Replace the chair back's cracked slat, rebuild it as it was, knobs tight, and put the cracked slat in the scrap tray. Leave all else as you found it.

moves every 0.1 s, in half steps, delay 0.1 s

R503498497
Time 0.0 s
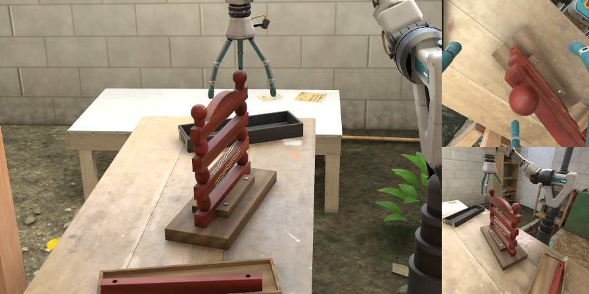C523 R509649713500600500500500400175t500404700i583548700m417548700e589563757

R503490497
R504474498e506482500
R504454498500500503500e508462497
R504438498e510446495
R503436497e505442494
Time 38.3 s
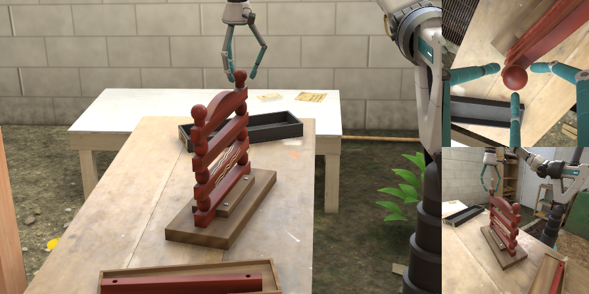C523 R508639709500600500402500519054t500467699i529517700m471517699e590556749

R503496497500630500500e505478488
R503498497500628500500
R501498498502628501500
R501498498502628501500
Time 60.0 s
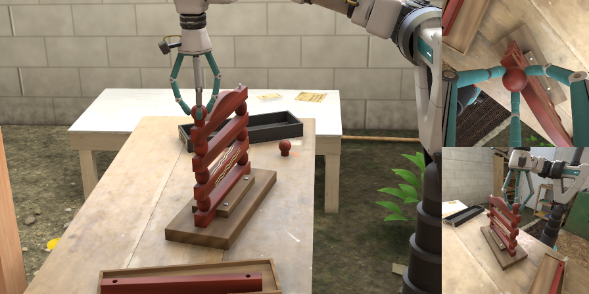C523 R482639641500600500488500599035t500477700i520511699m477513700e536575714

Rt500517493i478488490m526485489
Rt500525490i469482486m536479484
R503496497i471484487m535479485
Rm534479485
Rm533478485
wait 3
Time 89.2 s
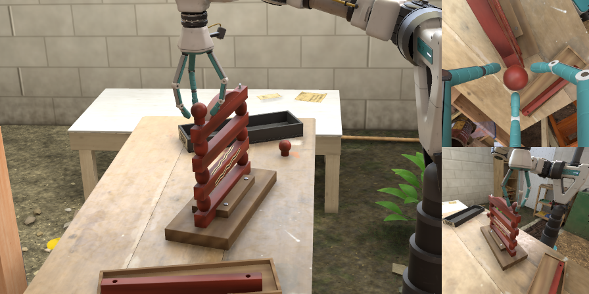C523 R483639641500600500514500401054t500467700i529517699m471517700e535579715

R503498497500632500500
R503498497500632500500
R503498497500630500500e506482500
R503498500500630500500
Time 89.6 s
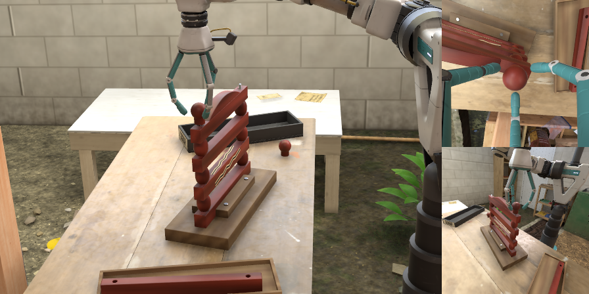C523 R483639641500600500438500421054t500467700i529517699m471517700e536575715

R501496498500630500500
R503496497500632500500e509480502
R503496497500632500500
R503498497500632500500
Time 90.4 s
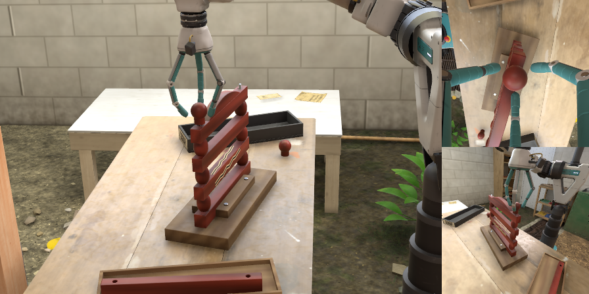C523 R482638641500600500424500565054t500467700i529517699m471517700e538567714

R504498498502624501500t500503500i498498500m503498500e508478497
R501498498502588501500t500509500i493496500m508496500
R503496497502546501500t500512500i490494500m511494500
R503498497500516500500t500512500i490494500m511494500
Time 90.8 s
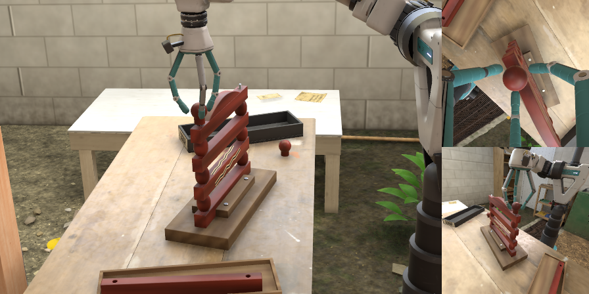C523 R483639641500600500480500598042t500473700i524514699m476514700e539563713

Rt500501500i492495500m505497500
R503498500t500512496i487492495m515491494
Rt500524490i471484487m530482486
Rt500535485i459477479m542475478
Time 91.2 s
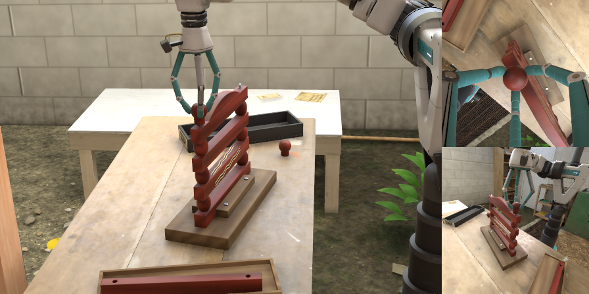C523 R483639641500600500483500599032t500477700i520511700m480511700e540563713

R501496498500492500500
R501496498500454500500t500533487i461477480
R501496498499412502500t500536485i457474476m545473475e495518506
R503494500499382502500t500538484i455473475m547472473
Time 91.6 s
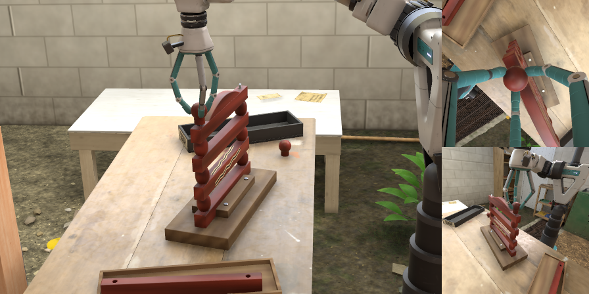C523 R483639641500600500475500597031t500479698i519512699m481511699e539564713

R503494500500370500500m547473473
R501494498500368500500e492528506
R501494498500368500500
R501494498500368500500e496522507
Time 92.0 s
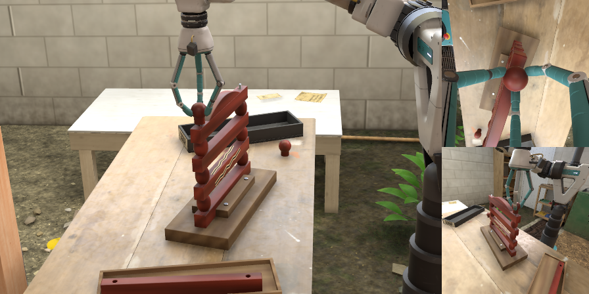C523 R483639641500600500411500545030t500479698i519511699m481511699e538568714

R501494498500366500500
R501492498500366500500
R501492498500366500500e495522503
R501492498500368500500e496516502
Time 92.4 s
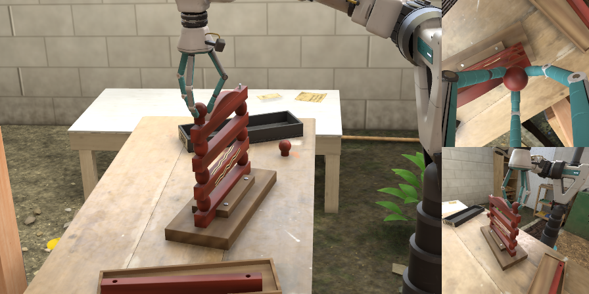C523 R483639641500600500406500466030t500479698i519511699m481511699e537572715

R501492498500368500500e494518500
R500492497500368500500e493520499
R503492497500366500500e494520500
R503492497502366501500e494520500
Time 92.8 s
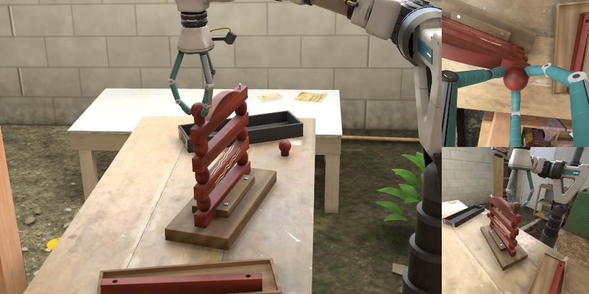C523 R483639641500600500460500409030t500479698i519511699m482512699e536576715

R503492497502366501500e496520502
R503492497502368501500e494516498
R503492497500368500500e493516499
R503490497500368500500e493518499
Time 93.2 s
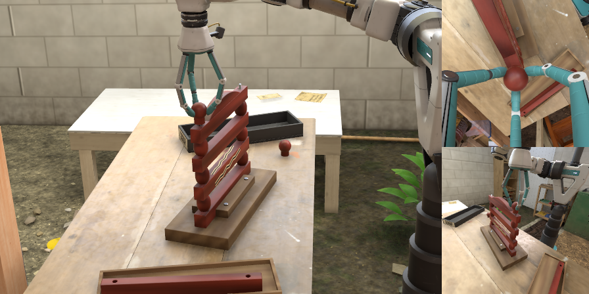C523 R483639641500600500530500404030t500479698i519511699m481512699e535579715

R503490497500366500500e496516499
R503492497502366501500e496516499
R503490497502366501500e496518499
R503490497502368501500t500537485i455472474m546471473e497514500
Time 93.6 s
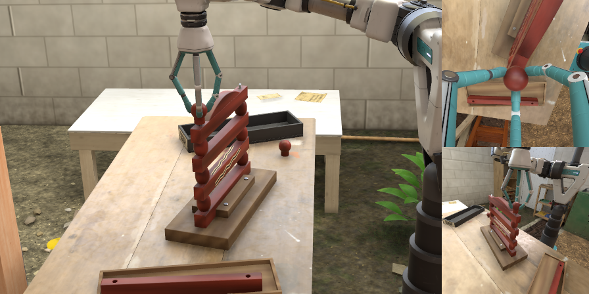C523 R482638641500600500594500465030t500479698i519512699m481512699e534582715

R504490498500376500500
R503490497500412500500
hold
hold
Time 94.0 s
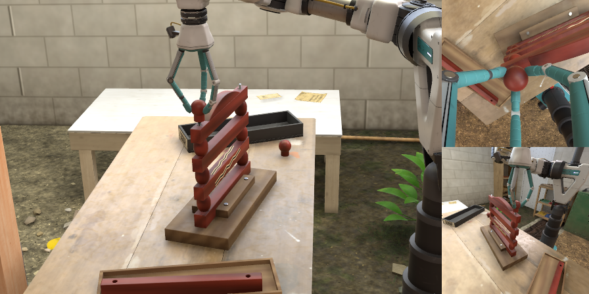C523 R483637641500600500595500530030t500479698i519511699m481511699e534584714

hold
hold
R504476498
R506452500500502500500e507464498
R515432497502504501500e514440499
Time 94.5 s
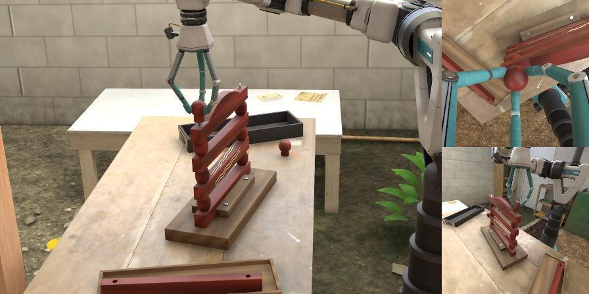C523 R483637641500600500594500533030t500479698i519511699m481511699e534584714

R533430499502508501500e521444510
R564462502500510500500e526468528
R590498506500512500500
R603542509500512500500
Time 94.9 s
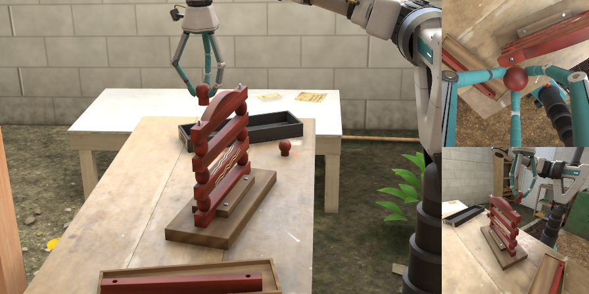C523 R487626641500600500596500529030t500479698i519511699m481511699e537575715

R600570506500512500500
R591588504498510499500
R581598504500510497500e523542544
R571604503500510497500
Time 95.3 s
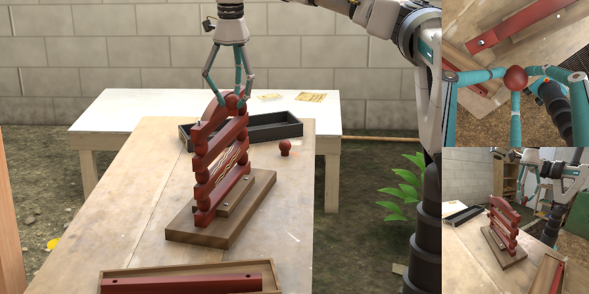C523 R503635643499600500597501523030t500479698i519511699m481511699e542579725

R561610502500512500500
R550618500500512500500
R540620500500512500500
R531622500500510500500
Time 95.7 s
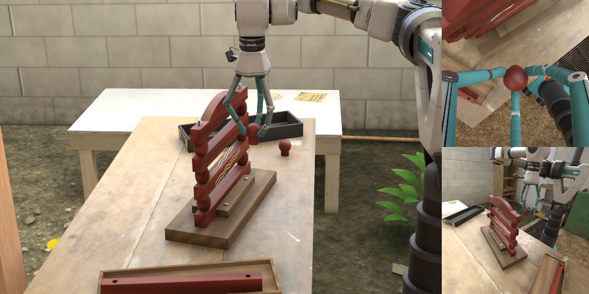C523 R516657644499600500599501516030t500479698i519511699m481511699e544588730

R528622501500510500500
R527624499500510500500
R527624499500512500500
R526622501500512500500
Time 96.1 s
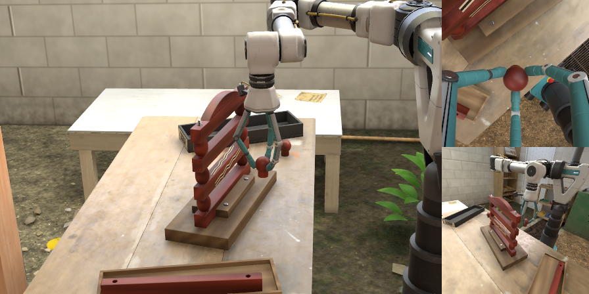C523 R521679644500600500600500509030t500479698i519511699m481511699e545601732

R524618500499510502500
R520604501499508502500
R514590499500508500500
R508572499500506500500
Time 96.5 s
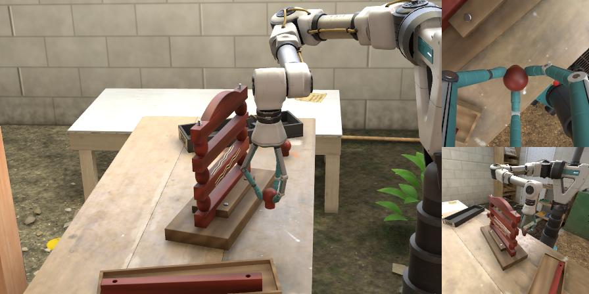C523 R524698644500600500600500503030t500479698i519511699m481511699e546614732

R504558498500506500500
R501542498
R503528497t500528490i464479482m536477482
R501514498t500510498i487492496m513492496
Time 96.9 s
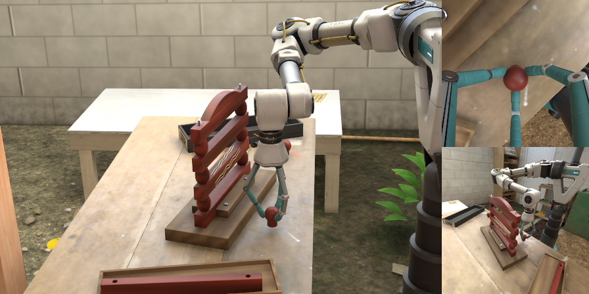C523 R525712644501600500600499499030t500479698i519511699m481511699e547621731

R501506498t500499500i501500500m499500500
R501500498t500499500i501501500m499501500
Rt500499500i501501500m499501500
Rt500499500i501501500m499501500
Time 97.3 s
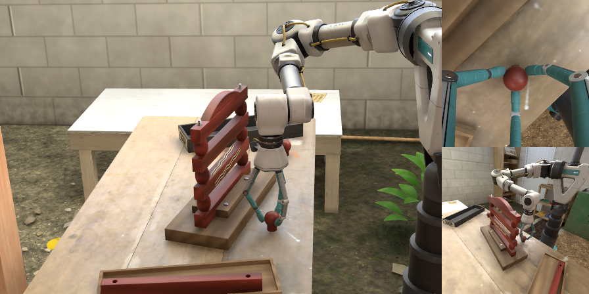C523 R525714644500600500600500499036t500476699i521513699m479513700e547622731

Rt500495500i504502500m495503500
Rt500493500i505502500m495502500
Rt500495500
hold
hold
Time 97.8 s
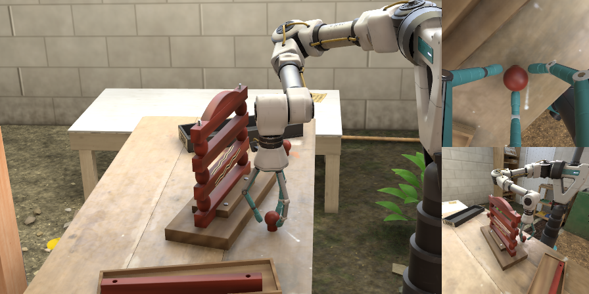C523 R525714644500600500600500499048t500470699i526515699m474515700e547622731

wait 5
R501476498502502501500t500494501i505503500m495503500
R500450500502504501500t500489501i509506500m490506500
R497418500500506500500t500490500
R499396502500508500500i505503500m495503500e501442517
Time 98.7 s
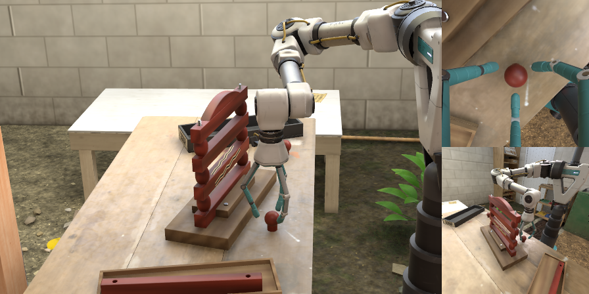C523 R525711644500600500600500498059t500464700i531518699m469518700e547620731

R495382506500510500500e503432518
R491376511500512500500e506428518
R485376514500512500500
R484374515500512500500
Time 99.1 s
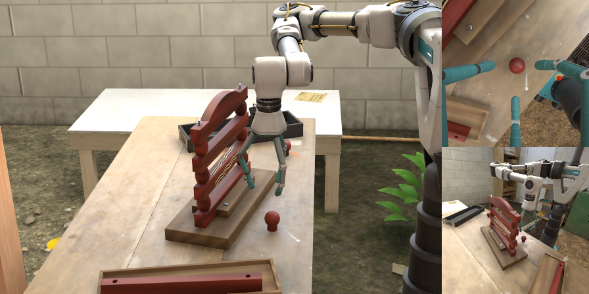C523 R524689646499600500600501491070t500458699i536521699m464521700e547609734

R484374515501512498500
R484374515501510498500
R483376517501510498500
R482378518500510500500e516438509
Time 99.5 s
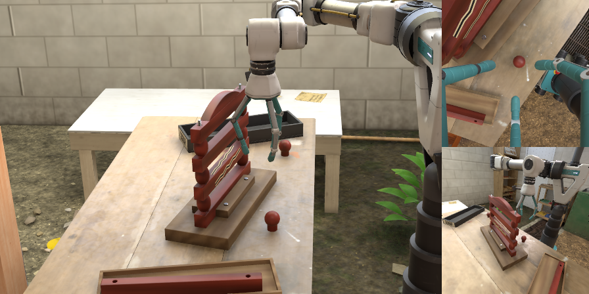C523 R521670649499600500599500485070t500458699i536521699m464521700e549598736

R476380525500512500500e519442511
R469384534500512500500e521446513
R458392543501512498500e521456510
R450400552501512498500
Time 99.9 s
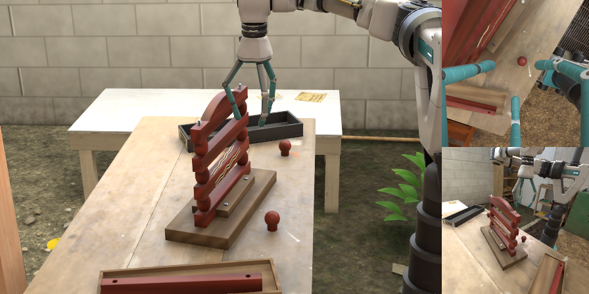C523 R515646654499600499597500477070t500458699i536521699m464521700e552587737

R440414561501512498500
R433428569500510500500
R432452573502510501500
R437474567502510501500
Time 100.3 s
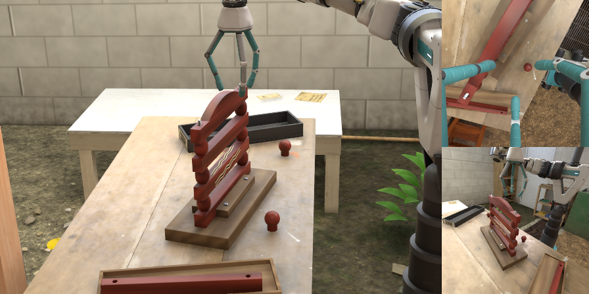C523 R504632666500600499596499470070t500458699i536521699m464521700e554582739

R455502546502510501500
R476522525502508501500
R492522506
R500512500
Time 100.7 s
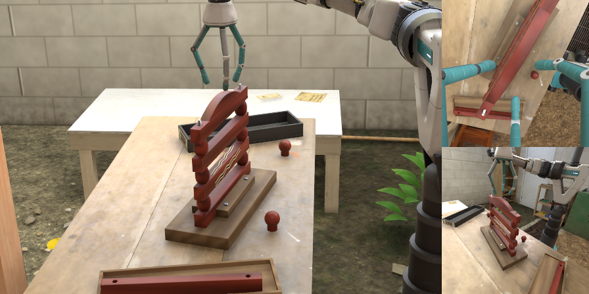C523 R497632674500600500594500465070t500458699i536521699m464521700e555583740

hold
hold
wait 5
R503518497e508502506
R504540495
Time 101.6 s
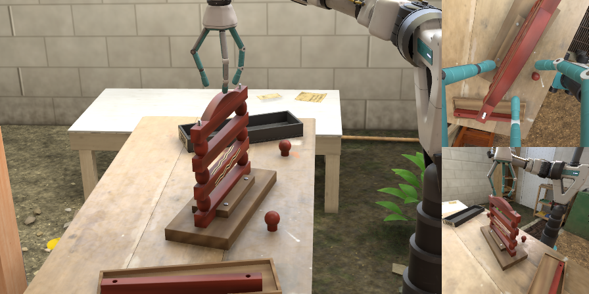C523 R496634674500600500594500465070t500458699i536521699m464521700e555584740

R504560498
R504566498
R503562500
R503550497
